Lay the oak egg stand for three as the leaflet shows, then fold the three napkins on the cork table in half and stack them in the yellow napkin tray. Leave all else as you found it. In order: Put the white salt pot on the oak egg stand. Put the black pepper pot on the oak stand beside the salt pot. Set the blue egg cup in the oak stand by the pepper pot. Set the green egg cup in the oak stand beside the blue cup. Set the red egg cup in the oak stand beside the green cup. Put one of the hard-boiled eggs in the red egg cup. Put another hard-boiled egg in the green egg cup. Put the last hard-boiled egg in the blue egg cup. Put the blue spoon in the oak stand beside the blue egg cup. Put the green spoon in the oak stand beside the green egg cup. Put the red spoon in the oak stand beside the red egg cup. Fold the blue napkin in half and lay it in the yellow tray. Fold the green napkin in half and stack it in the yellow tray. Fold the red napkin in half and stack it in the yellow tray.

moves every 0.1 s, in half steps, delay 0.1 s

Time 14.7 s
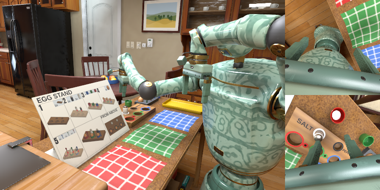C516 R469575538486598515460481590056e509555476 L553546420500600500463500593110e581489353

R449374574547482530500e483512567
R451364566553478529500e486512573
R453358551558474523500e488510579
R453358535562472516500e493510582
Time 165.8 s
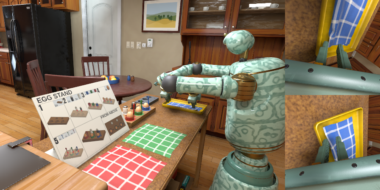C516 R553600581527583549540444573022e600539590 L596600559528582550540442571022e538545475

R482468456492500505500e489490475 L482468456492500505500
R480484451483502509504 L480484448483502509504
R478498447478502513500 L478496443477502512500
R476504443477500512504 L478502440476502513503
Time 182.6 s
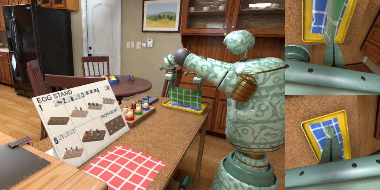C516 R560579595519593532544463582002e615528610 L605578572519592533545462581002e554515495

R527512544513500494500e520488517 L526514546513500494500
R524512538510500494500 L523514539512500496500
R520510533509500496500 L517512534509500496500
R518510529508500495500 L516510528509500496500
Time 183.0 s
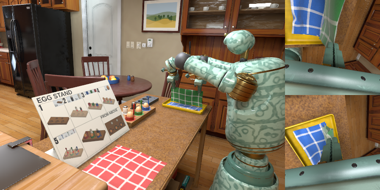C516 R565582603522590538543456579002e618527612 L610581580522589539544455578002e556519499

R515508525508500495500 L513508524508498495500
R510504518 L512506519507500497500
R509502512503500499500 L508504514
L503500507503500499500
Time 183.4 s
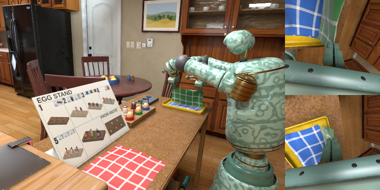C516 R567583608524588542542452577002e620528614 L612583585524587543543450575002e557522503

L502500501
hold
hold
hold
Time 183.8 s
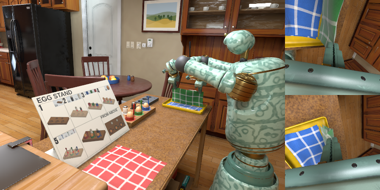C516 R568584608524588542542452577002e620528615 L612583586525586544542450575002e557523503

hold
hold
hold
hold
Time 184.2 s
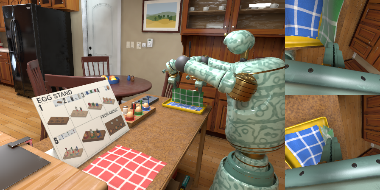C516 R568584608524588542542452577002e620528615 L612583586525586544542450575002e557523503

hold
hold
hold
L501498498
R497502493 L498500492
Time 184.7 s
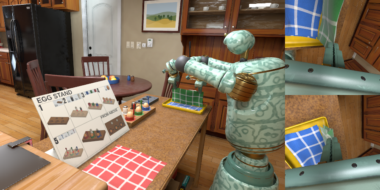C516 R568584608524588542542452577002e620528615 L612583586525586544542450575002e557523503

R492504486 L493504484
R489508479503500499500 L489510479
R488512477 L488514477501500498500
R488516474503500499500 L487516476503500499500
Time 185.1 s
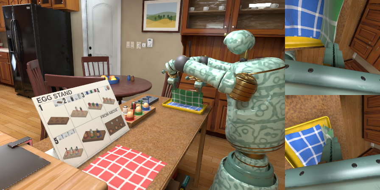C516 R566585606524587543542451577002e618528613 L611584583525586544542449575002e555523501

R486518473503500499500 L488520474503500499500
R486522473 L487522471
R486524473503498499500 L487524471502500497500
R486524473504500498500 L486524473504500498500
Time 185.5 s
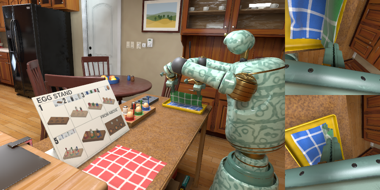C516 R564589600525586544541450576002e614530609 L608588578525585546542448574002e551525496

R486524473504500498500 L486526473
R488524474503500499500e478526478 L488526474503500499500
R487524476503498499500e479524476 L489526475504500498500
R487526476503500499500e480520474 L487526476e480530472
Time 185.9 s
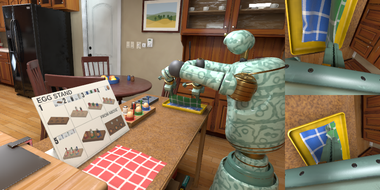C516 R561594595526585546540447575002e609534604 L605593572526584548541446573002e547529491

R487526476505500499500e480520472 L487526476504500498500
R490526478 L488526477
R491524480503500499500 L491524480503500499500
R491520483503500499500 L494522483
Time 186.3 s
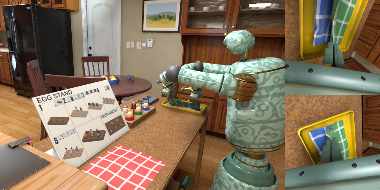C516 R558600590527583548540445573002e605538598 L602599568528582550540443572002e543535486

R493518484 L493520484
R496516488 L496518488
R496514491 L496514491
L499508495
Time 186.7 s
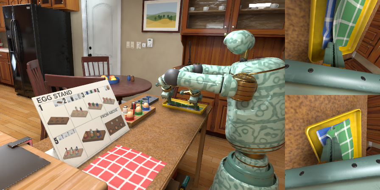C516 R556604587528583549539444573002e603541594 L601603565528582550540443571002e541538483

hold
hold
hold
R501500498500500500514 L500498500501500498514
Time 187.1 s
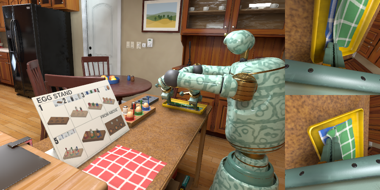C516 R556605587527583549539444573002e602542594 L600604564528582550540443572002e541539482

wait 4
R500498500
hold
hold
hold
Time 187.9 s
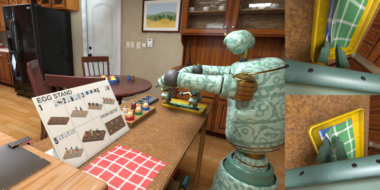C516 R556605587527583549539444573016e602542594 L600604564528582550540442571016e541540482

R499490495 L499492495
R496482491 L497482489
R493474484 L493474484
R492470481 L492470481
R489466479 L491466480
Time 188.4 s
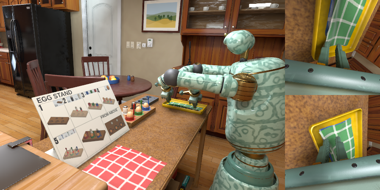C516 R555602585527583549539444573016e601540592 L599601562528582550540442571016e540537479

R488462477500500500506 L488462477500500500506
R485456470 L487458471
R484458465499500502504 L484458465499500502504
R482472456492500505500 L482472456492500505500
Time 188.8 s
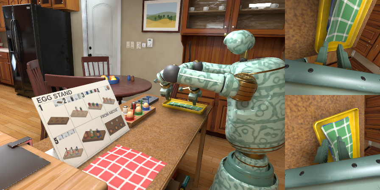C516 R552595580527583549539444573022e599535587 L597594557528582551540442571022e538531473

R480488451483500509503 L479488450483502509503
R479502446477502512500e495516492 L477502444477502512500
R478510443476502513504 L478510440476502513504
R478512440477502514500 L477512437476500513500
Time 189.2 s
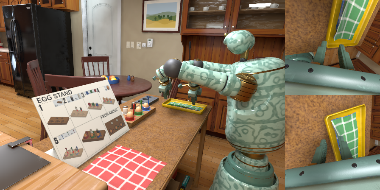C516 R548591570523589540542454578029e598534583 L592591547524587543543451576029e538524467

R476512439477500514504 L475512436476500513504
R478512440476500513500 L475512436474500512500
R478510443476500513503 L477512437474502512503
R479510446478500513500 L478512443476502513500
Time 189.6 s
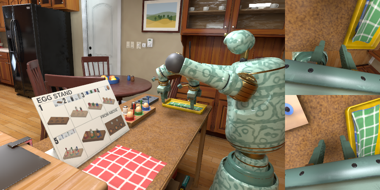C516 R543594558515596525547471584037e597538581 L587593534515595527547469582037e539517463

R480510448479500511503 L479510446478502513503
R481508454482500510500 L480508451479500511500
R482506459482502510500 L484508456482500510500
R487504464485502510500 L486508461485500510500
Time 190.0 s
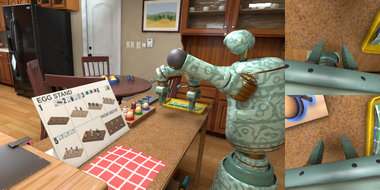C516 R538596546507599509549489586043e596542579 L582596522506599511550487586043e541512461

R489506468486500508503 L487504467486500508503
R490504471489500507500 L490504471488500504500
R493502477491500507500 L491502476491502504500
R496500488
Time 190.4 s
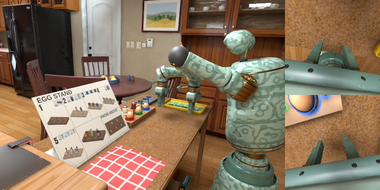C516 R535597540502600500550499587046e596544578 L579597516502600503551497586046e542510460

L499500495498500503500
L501500498499500502500
hold
hold
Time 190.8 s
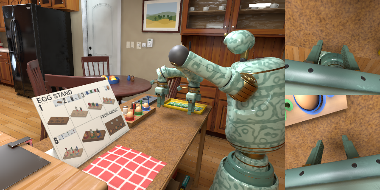C516 R535597539500600498550501587046e596544578 L578597514500600500551500586046e542509460

hold
B500503500
B500508500
R501500498 B500515500
B500522500
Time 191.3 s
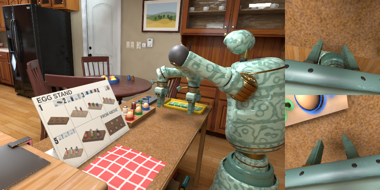C516 R534597538500600498550501587046e595544577 L578597513500600500551500586046e541509459

B500529499
B500535499
B500541499
B501546500
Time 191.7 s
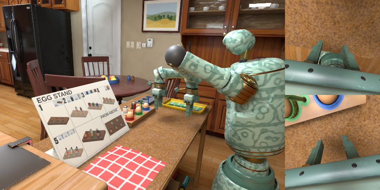C516 R529597528500600498550501587046e590544567 L572597503500600500551500586046e536509449

B501551500
B500555499
B500558499
B500562499
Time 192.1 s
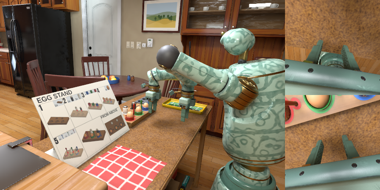C516 R517597507500600498550501586046e577544544 L561597483500600500551500586046e523509426

B500565499
B500567499
B501568500
B501568500
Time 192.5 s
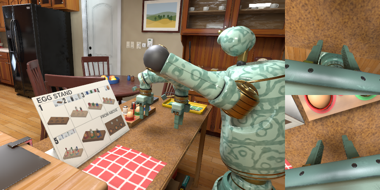C516 R504597484500600498551501586046e564544520 L548597459500600500552500586046e509509402

B500568499
B500568499
B500567499
B501565499
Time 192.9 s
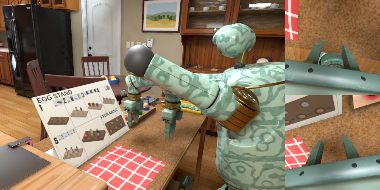C516 R490597460500600499551501586046e550544496 L534597435500600500552499586046e495509378

B501561499
B500558500
B500554500
B500550500
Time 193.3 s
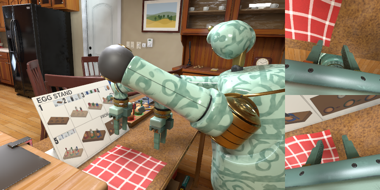C516 R479597441500600498551501586046e541544479 L523597416500600500552499586046e486509362

B500545500
B500539499
B501533499
B500527500
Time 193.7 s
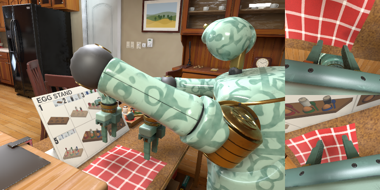C516 R470597424500600499551501586046e532544463 L513597399500600501552499585046e476509345

B500521500
B500514500
B500508500
hold
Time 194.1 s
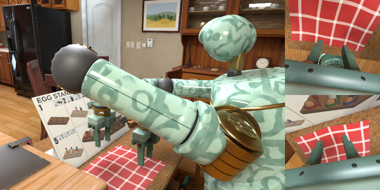C516 R465597416500600499551501586046e527544455 L509597391500600501552499585046e472509338

hold
R503500499 L503500499
R501512498 L503512499
R502526497 L504526498
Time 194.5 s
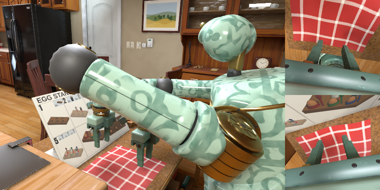C516 R465597416500600498551501586046e527544454 L508597391500600500552499585046e471509337

R503534495 L505534496
R505536496 L505536496
R505536496500498500500 L505536496500498500500
R503534495 L505534496
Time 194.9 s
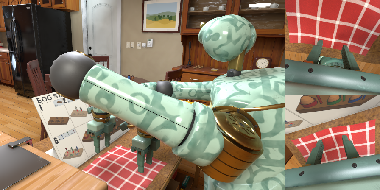C516 R466604415500600499551501586046e527548454 L509604390500600500552500585046e470514339

R503530495 L505530496
R503526495 L505526499
R505522496 L504522498
R504518498 L504520498
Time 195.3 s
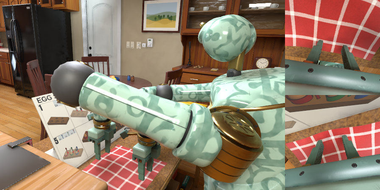C516 R466611414500600498550501586046e527552453 L510610390501600500551499586046e469518342

R501514498 L504514498
R501510498 L503510499
hold
hold
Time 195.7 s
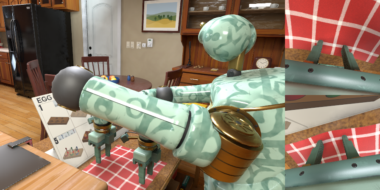C516 R466614414500600498550501586046e527554453 L510613389500600500551499586046e468521343

R501504498500500500493 L501504498500500500493
hold
R503504499500500500497 L500504500500500500497
hold
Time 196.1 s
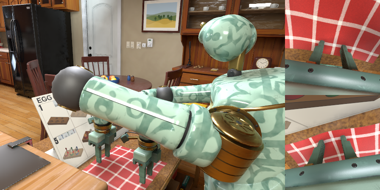C516 R466614414500600498550501586040e527554453 L510613389500600501551499586039e468521343

hold
R500504500499500497493 L500504500500500500493
hold
R500504500500500500500
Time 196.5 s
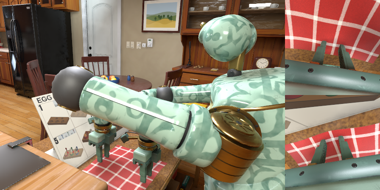C516 R466614413500600498550501586030e527554453 L510613389501600500551499586031e468521343

hold
R502504501500500500493 L501504498500500500493
hold
L500504500500500500497
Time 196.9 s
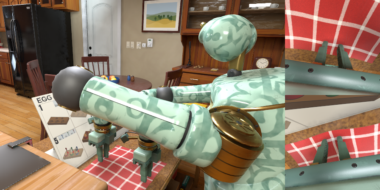C516 R466614414500600498550501586023e527554453 L510613389501600500551499586024e468521343

hold
R501504498500500500493 L500504500500500500493
hold
R500504500500500500497
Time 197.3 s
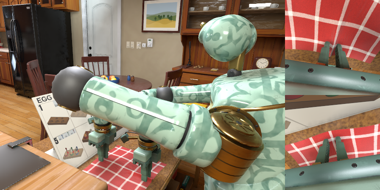C516 R466614413500600498550501586017e527554453 L510613390501600500551499586016e468521343

hold
R502504501500500500495 L500504500500500500494
hold
R500504500500500500497 L501504498500500500497
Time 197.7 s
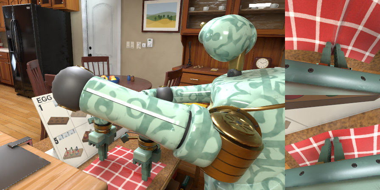C516 R466614413500600498550502586009e527554453 L510613390501600500551499586010e468521343

hold
R500504500500500500497 L501504498500500500497
hold
hold
